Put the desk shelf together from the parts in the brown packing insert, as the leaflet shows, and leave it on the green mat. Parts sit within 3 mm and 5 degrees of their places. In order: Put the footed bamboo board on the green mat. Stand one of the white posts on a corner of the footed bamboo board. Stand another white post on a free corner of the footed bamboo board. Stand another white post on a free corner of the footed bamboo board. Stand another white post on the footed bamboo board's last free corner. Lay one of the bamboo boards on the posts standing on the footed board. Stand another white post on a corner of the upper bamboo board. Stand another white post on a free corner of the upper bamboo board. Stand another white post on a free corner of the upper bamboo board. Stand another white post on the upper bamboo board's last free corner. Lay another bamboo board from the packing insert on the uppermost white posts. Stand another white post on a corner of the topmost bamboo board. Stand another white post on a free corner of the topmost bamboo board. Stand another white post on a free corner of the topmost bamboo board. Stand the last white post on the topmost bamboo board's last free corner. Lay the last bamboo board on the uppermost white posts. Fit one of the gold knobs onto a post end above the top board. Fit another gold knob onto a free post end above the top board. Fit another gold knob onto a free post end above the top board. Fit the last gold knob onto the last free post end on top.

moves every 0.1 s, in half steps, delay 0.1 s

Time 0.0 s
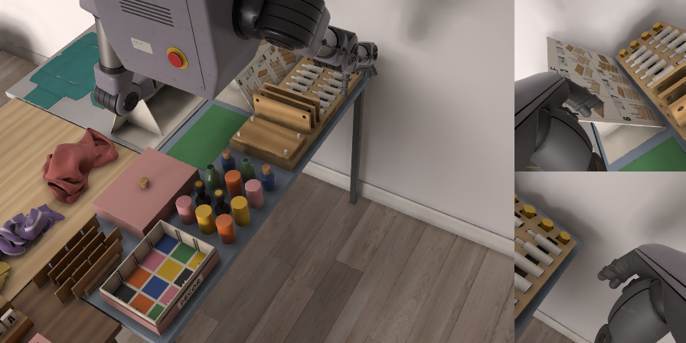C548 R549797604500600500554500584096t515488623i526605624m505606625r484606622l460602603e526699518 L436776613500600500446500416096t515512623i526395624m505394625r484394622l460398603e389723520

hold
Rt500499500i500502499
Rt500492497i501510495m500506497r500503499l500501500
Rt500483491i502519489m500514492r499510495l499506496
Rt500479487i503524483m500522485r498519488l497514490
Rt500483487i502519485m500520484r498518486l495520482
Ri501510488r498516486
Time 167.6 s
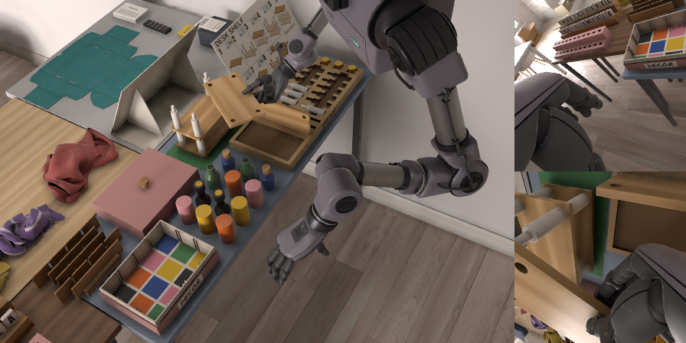C548 R462788589409490459488599502004t515538624i521557625m505557625r488543556l472540551e556704627 L498763416508600496597493524096t515512623i526395624m505394625r484394622l460398603e589737452

R443478504501562513500
R442480502498562507500
R439478502497562500500
R433480502497560494500
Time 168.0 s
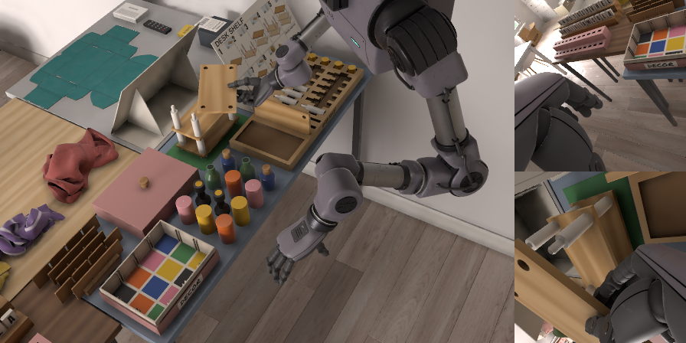C548 R450783591402481503481598509004t516537624i521557625m505556625r488543556l472540551e554715617 L498763416508600495597493524096t515512623i526395624m505394625r484394622l460398603e589737452

R429488501496560487500
R435502498495554486500
R455522496495536489500
R476538498496518493500
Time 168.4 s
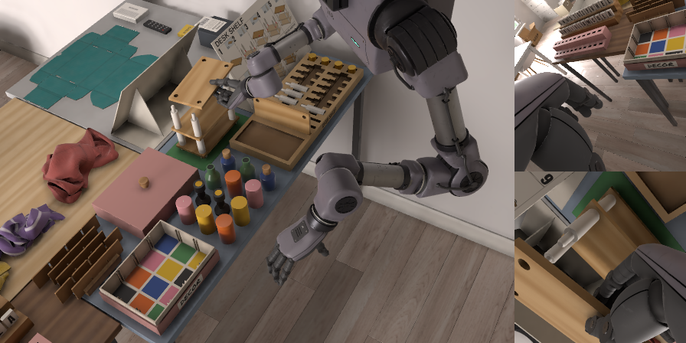C548 R436782593411489545494599512004t516537624i521557625m505556625r488543556l472540551e540729606 L498763416508600495597493524096t515512623i526395624m505394625r484394622l460398603e589737452

R493540501
R499530501500502500500
R500514500
R500504500
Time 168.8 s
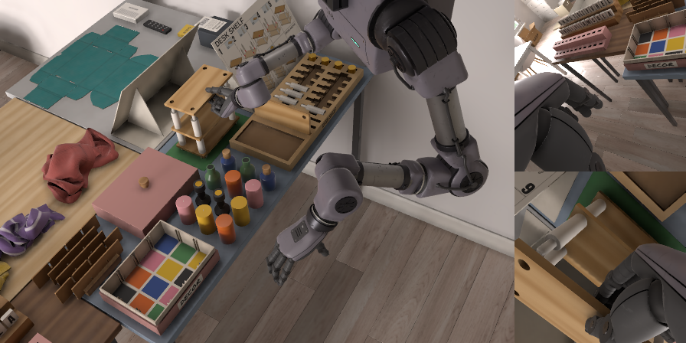C548 R433789593415493552499599511004t516537624i521557625m505556625r488543556l472540551e536734599 L498763416508600496597493524096t515512623i526395624m505394625r484394622l460398603e589737452

hold
hold
hold
R499502501500500503500
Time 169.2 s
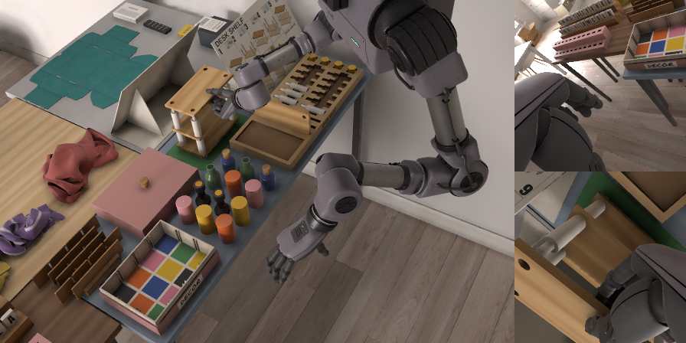C548 R433790593415493552499599511004t516537624i521557625m505556625r488543556l472540551e536734599 L498763416508600496597493524096t515512623i526395624m505394625r484394622l460398603e589737452

R497506503498500504500
R497508503498498504500
R499508501501498504500
R500508503t504531485m500486493
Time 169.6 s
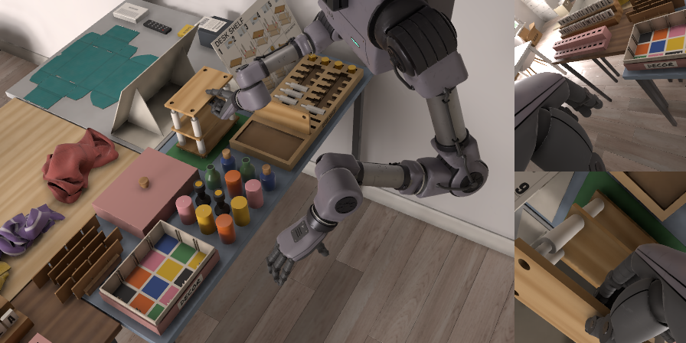C548 R433791594415492552496599510004t516537624i521557625m505556625r488543556l472540551e535734599 L498763416508600496597493524096t515512623i526395624m505394625r484394622l460398603e589737452

R500508500
R499508501
R500510500
R500510500
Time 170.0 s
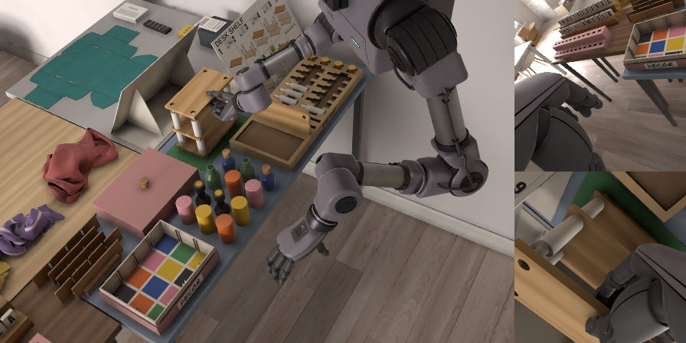C548 R433793594415490551495599511004t515537624i521557625m505556625r488543556l472540551e536735597 L498763416508600496597493524096t515512623i526395624m505394625r484394622l460398603e589737452

R499510499
R500510500
R500510500
R500508500
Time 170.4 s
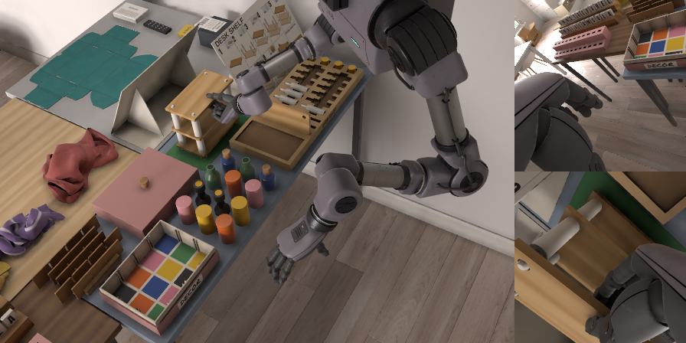C548 R433796594415490551495599511004t515537624i521557625m505556625r488543556l472540551e535735596 L498763416508600496597493524096t515512623i526395624m505394625r484394622l460398603e589737452

R500508500
R500510500
R500508500
R500504500
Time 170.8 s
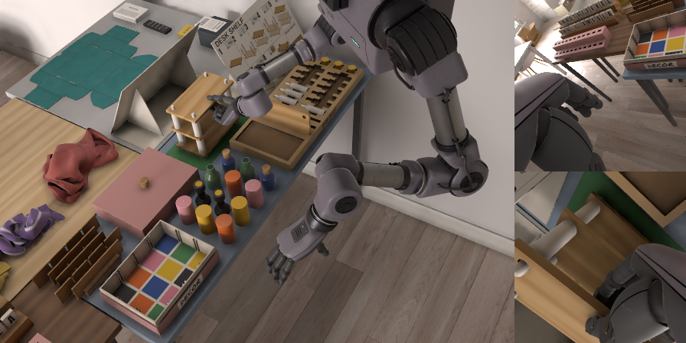C548 R433798594415490551495599511004t516537624i521557625m505556625r488543556l472540551e535736595 L498763416508600496597493524096t515512623i526395624m505394625r484394622l460398603e589737452

R500500500
hold
Rt503532484
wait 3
Rt502522491i499488495m500491495
Rt500505498i500497499m500498499
Rt500499500i500501500m500501500
hold
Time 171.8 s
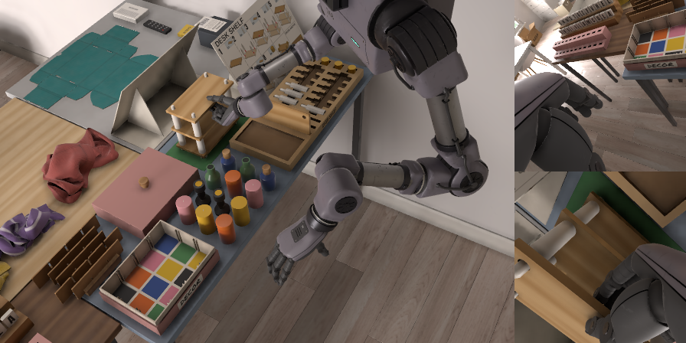C548 R433798594415490551495599511005t515536624i521557625m505556625r488543556l472540551e535736595 L498763416508600496597493524096t515512623i526395624m505394625r484394622l460398603e589737452

Ri500501500m500501500
Rt500500499
Rt500497500i500503500m500504500
Rt500493500i501508500m500508500r500499504l500499503
Rt500490500i501509500m500510500r500498506l501498505
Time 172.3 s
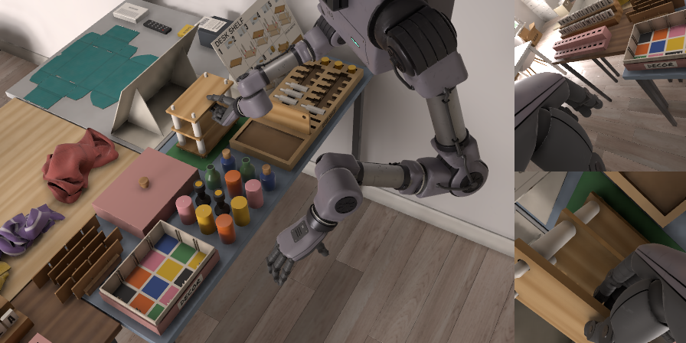C548 R433798594415490551495599511012t515533624i522560625m505560625r488543556l472540551e535736595 L498763416508600496597493524096t515512623i526395624m505394625r484394622l460398603e589737452

Rt500493500r500498507l501498506
Rt500497500r500499505l500499505
Rr500500504
R504500499l500500502
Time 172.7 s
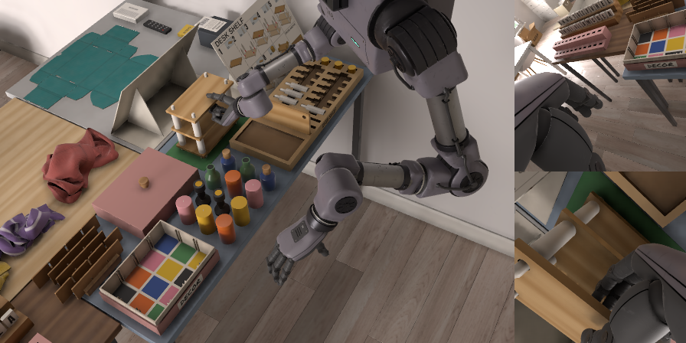C548 R433798594415490551495599511028t515525624i522568625m505568625r489540564l473538558e535736595 L498763416508600496597493524096t515512623i526395624m505394625r484394622l460398603e589737452

R519500491
R530500483
R539500477
R542500477
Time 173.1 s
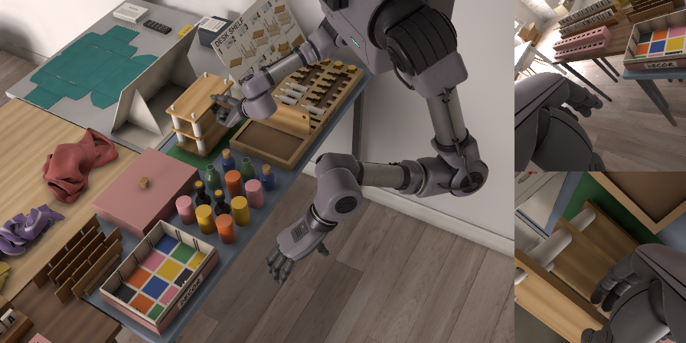C548 R437798591415490551495599511028t515525624i522568625m505568625r489541566l473538559e538736593 L498763416508600496597493524096t515512623i526395624m505394625r484394622l460398603e589737452

R540502481499494501500
R530502488498490504500
R516500496
hold
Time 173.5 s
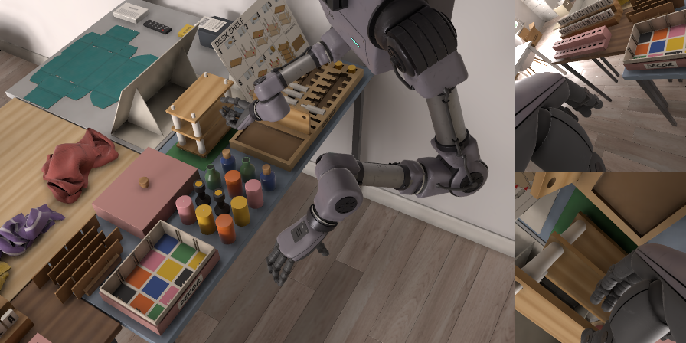C548 R445798587413489548493599510028t515525624i522568625m505568625r489541566l473538559e546735590 L498763416508600496597493524096t515512623i526395624m505394625r484394622l460398603e589737452

R499500499
hold
Ri500501500
Rt500495502i501507502m500494497
Rt500482502i502520502m500482483
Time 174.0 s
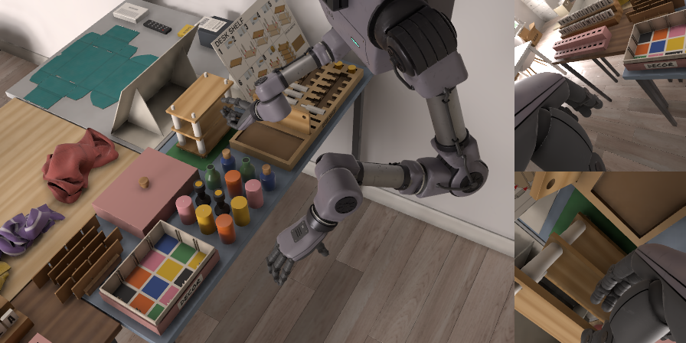C548 R445798587413489548493599510029t515525624i522569625m505568625r489541566l473538559e547734590 L498763416508600496597493524096t515512623i526395624m505394625r484394622l460398603e589737452

Rt500471500i503529500m500478466
Rt500470497i503527497m500484459
Rt500480497m500493472
Rt500490498m500499485
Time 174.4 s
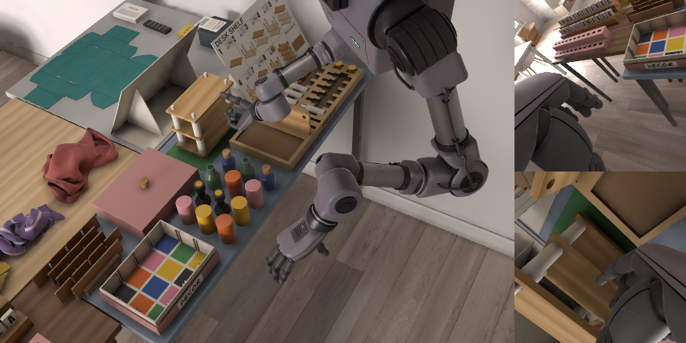C548 R445798587413489548493599510064t515494624i525601626m505544584r489541566l473538559e547734590 L498763416508600496597493524096t515512623i526395624m505394625r484394622l460398603e589737452

Rm500499494
Ri500501500m500500497
hold
R503500500500496500500t500502501i499493501
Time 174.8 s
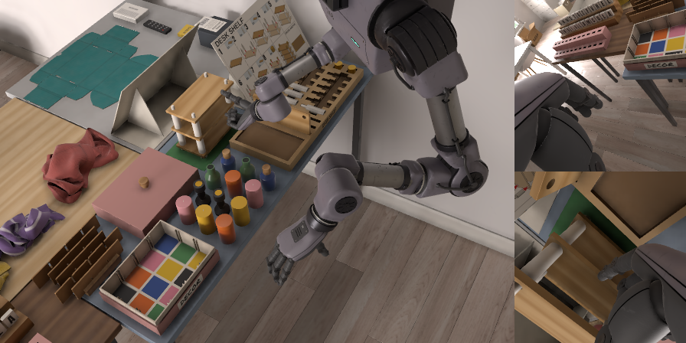C548 R445798587413489548493599510072t515488623i526605624m505543575r489541566l473538559e547734590 L498763416508600496597493524096t515512623i526395624m505394625r484394622l460398603e589737452

R511502503500486503500t500505501i499489501
R522504506497474506500t500509501i499488500
R535504508494458508500t500511501i499490500
R544504508493444507500t500511500i499490500
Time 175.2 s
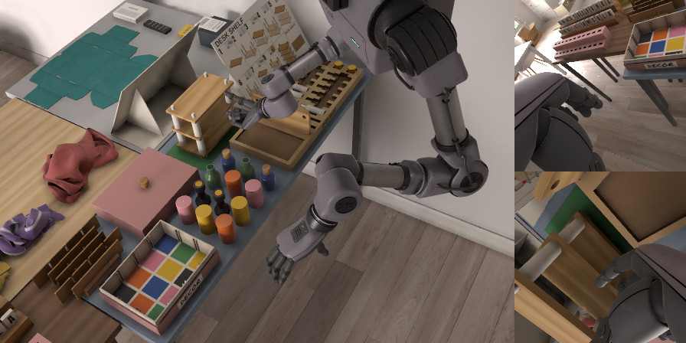C548 R448798587407487535489599507059t515494624i525592625m505543575r489541566l473538559e550732593 L498763416508600496597493524096t515512623i526395624m505394625r484394622l460398603e589737452

R546502509491438503500t500507499i499490500
R542500507490438495500t500504499i499489500
R537498507489438488500t500506500i499489500
R534496507489438483500t500509500i499489500
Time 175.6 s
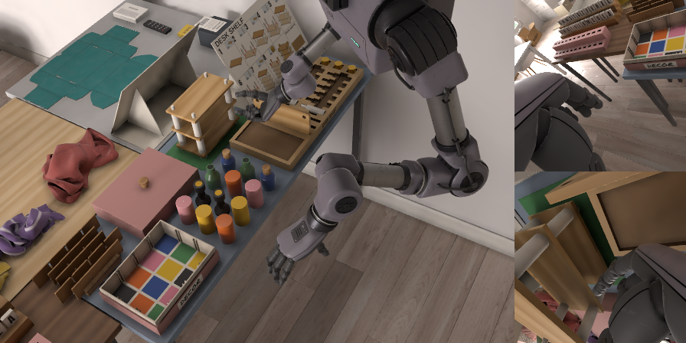C548 R457799587401488491489599494042t515504624i523579626m505543575r489541566l473538559e557720609 L498763416508600496597493524096t515512623i526395624m505394625r484394622l460398603e589737452

R528494504494444479500t500510500i499490500
R524492499497450476500t500509500i500495500
R520490501498458477500t500509500i500497500e464454555
R514492500501466477500t500509500e479468533
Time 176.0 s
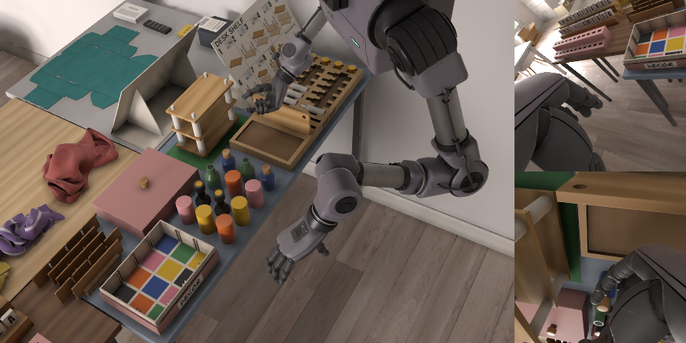C548 R464798586412503453509599488025t515516625i522568626m505543575r489541566l473538559e552707626 L498763416508600496597493524096t515512623i526395624m505394625r484394622l460398603e589737452

R516496499504472477500t500500499i500498500
R514494500505470476500t501509498i499489497m500500498r500500499l500500499
R520490501511464468500t500502500i500499500m500500499r500499501l500500501
R524486499517458462500t500503501i500503501
